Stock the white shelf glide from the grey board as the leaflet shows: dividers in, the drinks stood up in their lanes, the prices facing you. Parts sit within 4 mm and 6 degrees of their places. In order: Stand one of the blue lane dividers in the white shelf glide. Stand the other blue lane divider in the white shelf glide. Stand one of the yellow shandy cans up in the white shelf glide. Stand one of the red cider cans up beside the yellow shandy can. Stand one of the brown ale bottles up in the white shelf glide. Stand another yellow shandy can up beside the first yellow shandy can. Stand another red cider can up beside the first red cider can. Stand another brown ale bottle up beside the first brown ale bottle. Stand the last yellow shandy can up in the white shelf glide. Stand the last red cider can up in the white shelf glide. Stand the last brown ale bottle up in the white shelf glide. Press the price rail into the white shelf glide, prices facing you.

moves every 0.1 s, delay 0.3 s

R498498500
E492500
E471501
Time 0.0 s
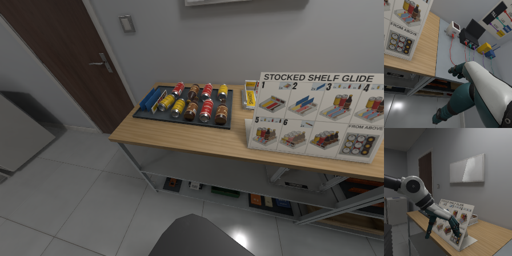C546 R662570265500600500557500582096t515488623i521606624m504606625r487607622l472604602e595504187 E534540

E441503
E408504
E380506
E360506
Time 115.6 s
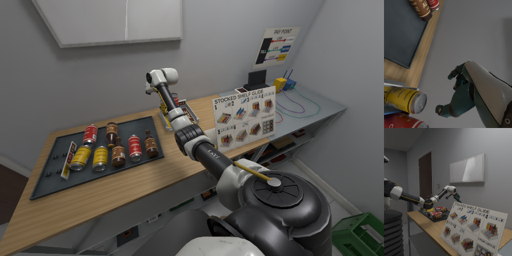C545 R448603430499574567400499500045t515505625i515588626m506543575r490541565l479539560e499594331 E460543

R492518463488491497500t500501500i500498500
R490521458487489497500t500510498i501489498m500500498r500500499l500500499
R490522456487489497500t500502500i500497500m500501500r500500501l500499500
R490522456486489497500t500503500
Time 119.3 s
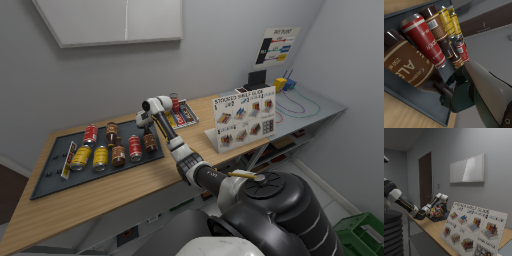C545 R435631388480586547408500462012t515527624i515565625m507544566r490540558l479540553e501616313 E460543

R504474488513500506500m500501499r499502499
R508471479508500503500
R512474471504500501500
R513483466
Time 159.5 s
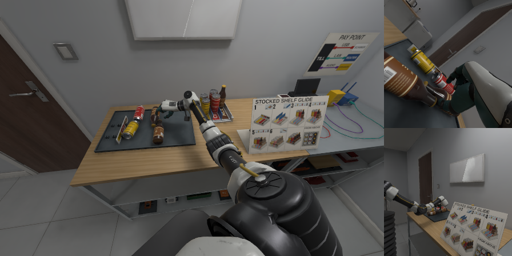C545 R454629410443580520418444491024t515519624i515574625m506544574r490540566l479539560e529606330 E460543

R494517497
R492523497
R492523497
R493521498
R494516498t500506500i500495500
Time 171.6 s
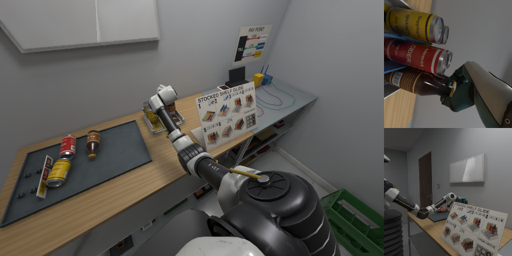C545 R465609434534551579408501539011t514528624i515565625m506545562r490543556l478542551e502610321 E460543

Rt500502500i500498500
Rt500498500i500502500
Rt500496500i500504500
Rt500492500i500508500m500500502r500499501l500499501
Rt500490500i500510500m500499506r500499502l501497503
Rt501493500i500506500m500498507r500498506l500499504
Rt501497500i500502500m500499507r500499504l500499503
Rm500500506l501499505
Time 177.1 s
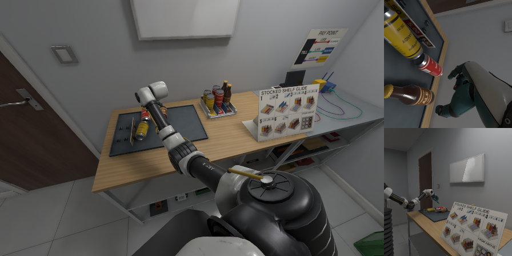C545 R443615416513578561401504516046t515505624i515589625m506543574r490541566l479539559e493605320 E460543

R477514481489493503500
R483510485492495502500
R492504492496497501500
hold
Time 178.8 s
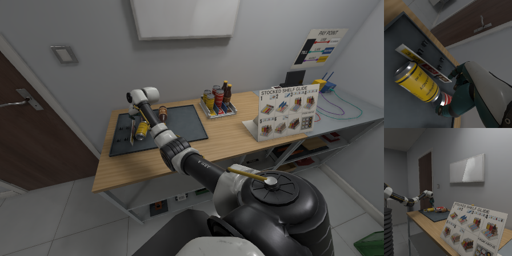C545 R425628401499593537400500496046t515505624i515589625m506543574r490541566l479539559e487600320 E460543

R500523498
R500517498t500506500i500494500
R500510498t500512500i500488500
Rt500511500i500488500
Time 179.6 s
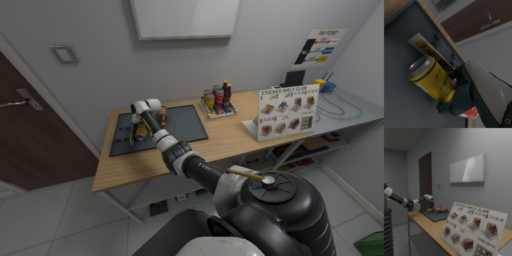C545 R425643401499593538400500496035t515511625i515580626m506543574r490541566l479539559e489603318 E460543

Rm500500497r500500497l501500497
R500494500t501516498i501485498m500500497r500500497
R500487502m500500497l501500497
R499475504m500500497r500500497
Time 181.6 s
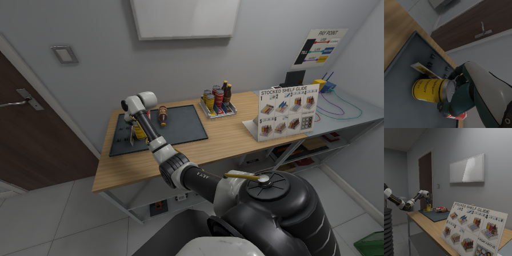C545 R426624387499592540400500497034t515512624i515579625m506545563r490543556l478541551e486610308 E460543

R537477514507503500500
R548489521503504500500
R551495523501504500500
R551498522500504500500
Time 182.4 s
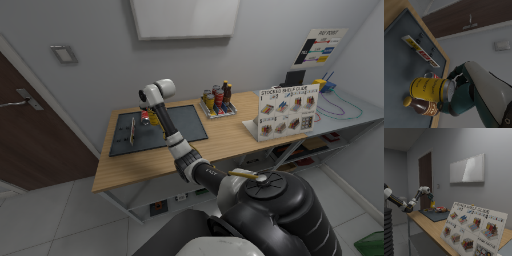C545 R450608397501583555400499503034t515513625i517579626m506545563r490543556l478542551e502613317 E460543

R551498521500504500500
R551498522500505500500
R551497522500505500500
R550497521500504500500
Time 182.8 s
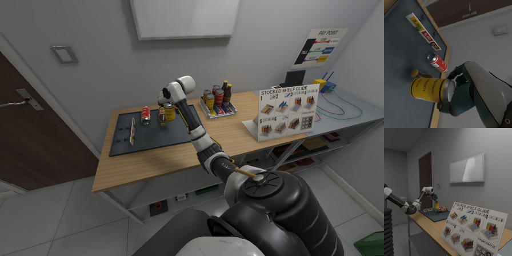C545 R471608407504583555400499509034t515513625i517579626m506545563r490543556l478542551e523613325 E460543

R550497521500504500500
R550498521500504500500
R551497522501504500500
R551497521501504499500
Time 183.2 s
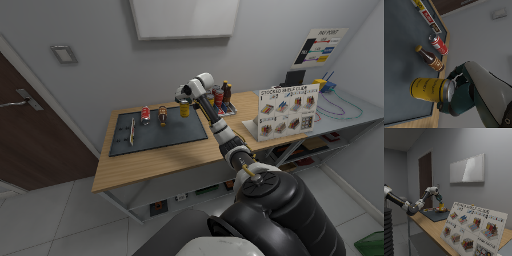C545 R495608418508584554401499516034t515513625i517579626m506545563r490543556l478542551e550604329 E460543

R551497521500504499500
R550497521500504500500
R546497519501504500500t503531493
R538497516501503500500
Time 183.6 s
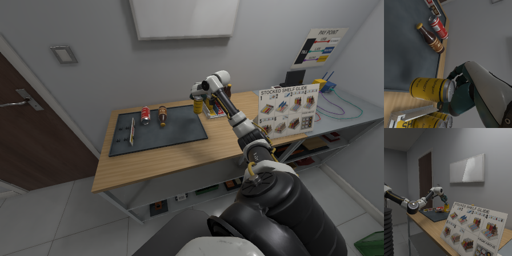C545 R514608426511583554402499521034t515513625i517579626m506545563r490543556l478542551e561597330 E460543

R528497511500502500500
R518497506500502500500
R512497503
R508497501
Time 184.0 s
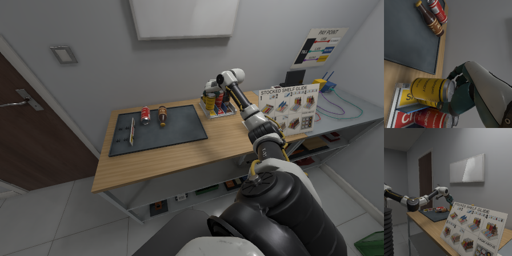C545 R534608436513583553403499526034t516513625i517579626m506545563r490543556l478542551e567588331 E460543

R505497501
R503497499
hold
hold
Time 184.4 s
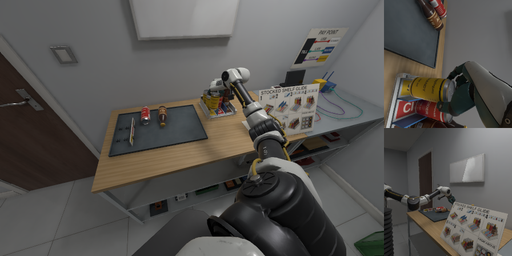C545 R539608438514584553404499528034t516513625i517579626m506545563r490543556l478542551e568587331 E460543

R499497498
hold
hold
R499501499503500499500
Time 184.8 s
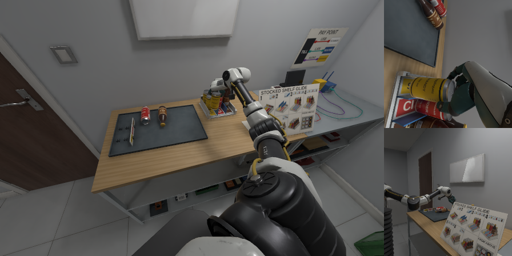C545 R540608438514583553404499528034t516513625i517579626m506545563r490543556l478542551e568587331 E460543

R498506501505500498500
R498513502505500499500
R497518503
R497520504502500500500
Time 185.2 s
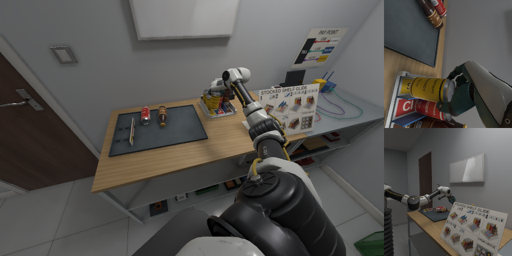C545 R540608438515583554404499528034t516513625i517579626m506545563r490543556l478542551e568587331 E460543

R497517504
R499513502
R499508500
R499504499
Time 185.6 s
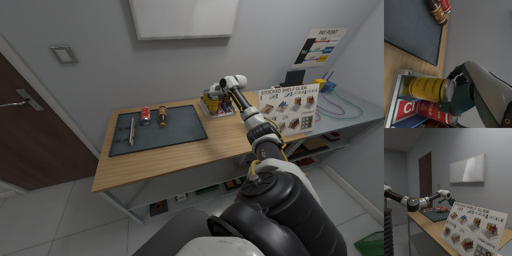C545 R539616441515580558404499527034t516513625i517579626m506545563r490543556l478542551e566591330 E460543

R499502499
hold
hold
hold
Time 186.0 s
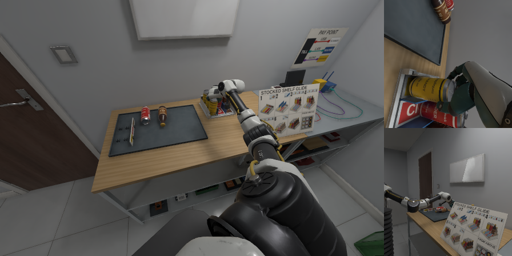C545 R539621442516580559404499527034t516513625i517579626m506545563r490543556l478542551e564593331 E460543

hold
R500497497
R500496496
hold
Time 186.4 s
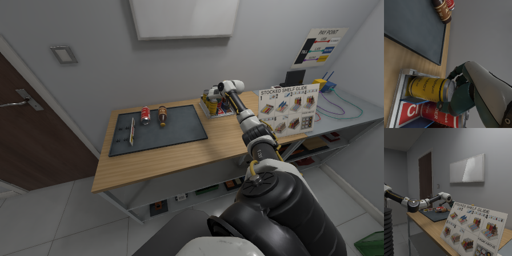C545 R539622442516580559404499527034t516513625i517579626m506545563r490543556l478542551e563593331 E460543

hold
hold
R500499499
R500502501
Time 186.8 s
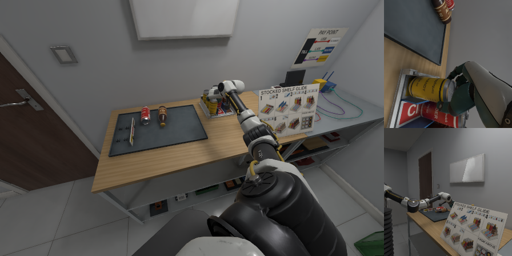C545 R539622442516580559404499527034t516513625i517579626m506545563r490543556l478542551e564593330 E460543

R500504501
R499504500
R500501498
hold
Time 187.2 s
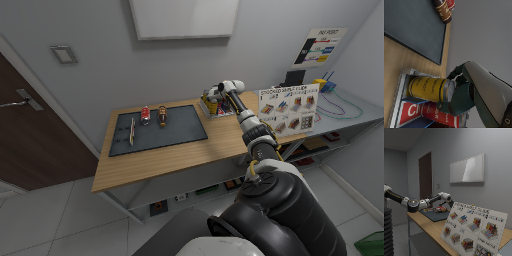C545 R539623442516580558404499527034t516513625i517579626m506545563r490543556l478542551e563593331 E460543

R500499498t503530493i501470492
hold
hold
Rt501516498i502485498
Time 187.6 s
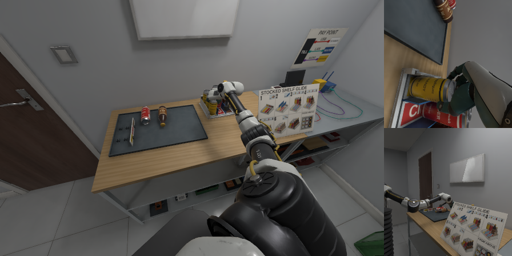C545 R539624443516580559404499527034t516513625i517579626m506545563r490543556l478542551e562594331 E460543

Rt500501500i502500500
Rt500498500i502502500
Rt500496500i501504500
Rt500491500i500508500m500499503r500499502l500499501
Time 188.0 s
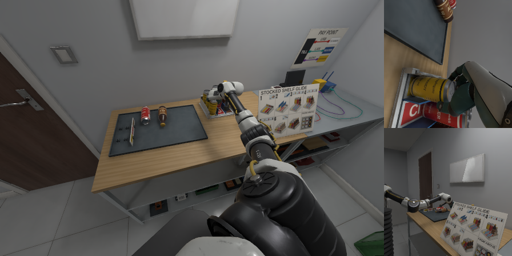C545 R539624443516580558404499527034t516513624i514579625m506545563r490543556l478542551e562594331 E460543

Ri500509500m500499506r500498504l501497503
R500498498t500496500i500504500m500498507r500499503l500499504
Rt499500500m500499507r500499507l500499503
R500494498t499502500m500500505l500500502
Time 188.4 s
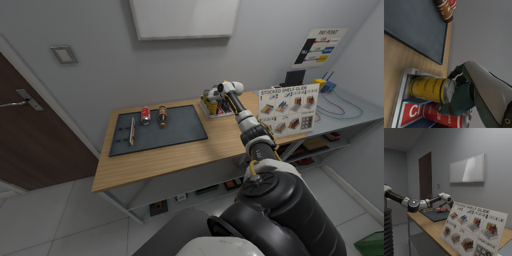C545 R539625443516580558404499527045t516506624i515587625m506544565r490542557l478541552e562594331 E460543

R500486498r500499505l500500503
R500477498
R500470498m500500501l501500502
R500469498l501500502
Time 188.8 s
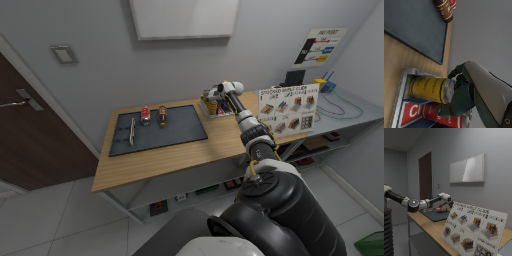C545 R539624443516580558404499527046t515505624i515589625m506543573r490541565l478539556e562593331 E460543

R499474498
R500483498
R500491498
hold
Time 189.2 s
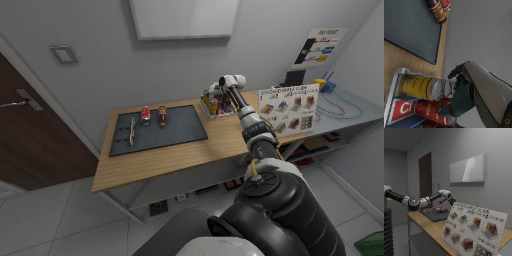C545 R539614443516579559404499527046t515505624i515589625m506544574r490540566l479539558e563590333 E460543

R500498498
hold
hold
hold
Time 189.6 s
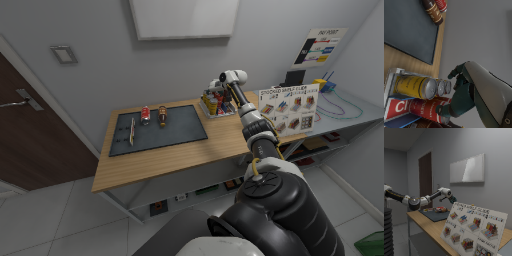C545 R539610443516580559404499527046t515505624i515589625m506544574r490540566l479540559e562589333 E460543

B502500504
B509498517
B519496534
B529494549
B535493559
B538492565
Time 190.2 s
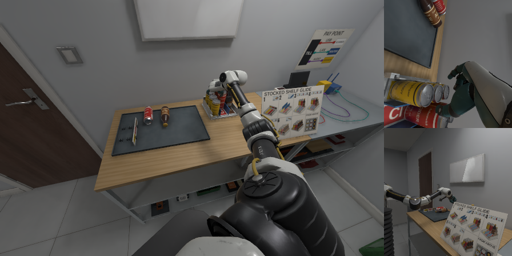C544 R538609444515579559404498527046t515505624i515589625m506544574r490540566l479540559e561589336 E460543

B537493564
B533494559
B527495548
B519496533
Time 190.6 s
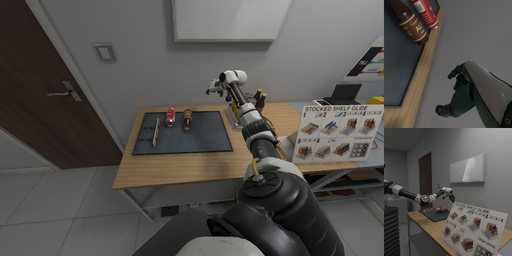C545 R538611443515580558404499527046t515505624i515589625m506544574r490540566l479540559e565589329 E460543

B508498515
hold
hold
hold
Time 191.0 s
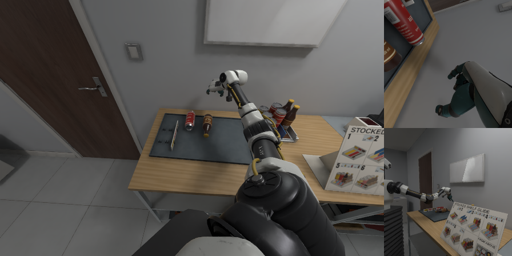C545 R539610442516580558404499528046t515505624i515589625m506544574r490540566l479540559e565589331 E460543

hold
hold
hold
hold
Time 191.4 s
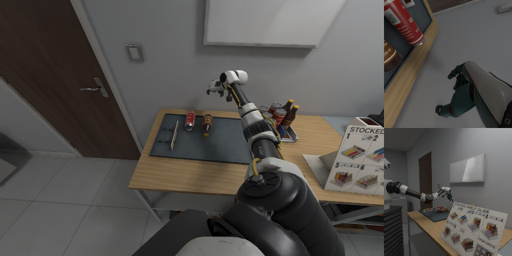C544 R539610443516579559404499527046t515505624i515589625m506544574r490540566l479540559e563589334 E460543

hold
R491502494498499500500
R479507491496497501500
R466512487494495501500
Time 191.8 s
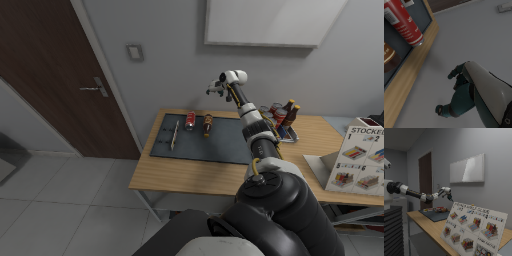C545 R539610443516580558404499527046t515505624i515589625m506544574r490540566l479540559e563589333 E460543

R459516484492494501500
R455518483491494501500
R454519483491494501500
R454519482491494501500
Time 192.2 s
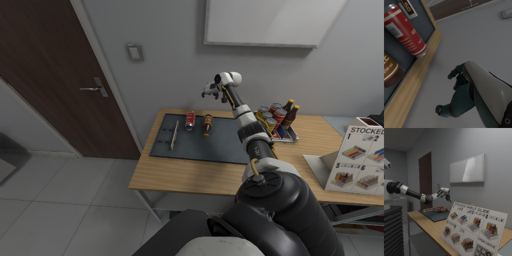C545 R529615439512584554403499523046t515505624i515589625m506544574r490540566l479540559e558592334 E460543

R457517483491494501500
R465513486493495501500
R476509490495496501500
R487504494
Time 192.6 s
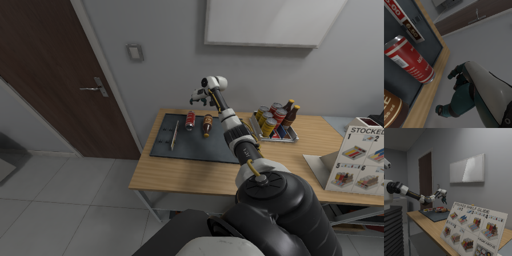C545 R510624432506590543401500514046t515505624i515589625m506544574r490540566l479540559e546597335 E460543

hold
hold
hold
hold
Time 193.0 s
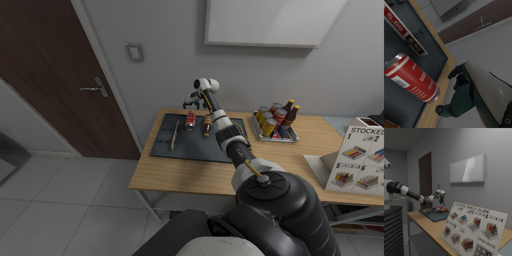C545 R501628429504593537400500509046t515505624i515589625m506544574r490540566l479540559e538598335 E460543

hold
hold
R500498499
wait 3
R499509498
